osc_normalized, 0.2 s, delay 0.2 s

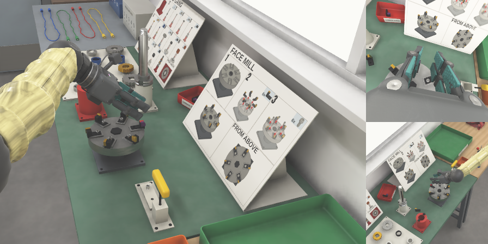R 832 -52 169, 75 -4 -66, -5 -100 0, 30. Camera 570 -915 700, 35 76 -54, 92 -39 5

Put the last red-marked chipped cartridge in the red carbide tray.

[0.003, 0.002, -0.010, 0.000, 0.000, 0.000, 0.46]
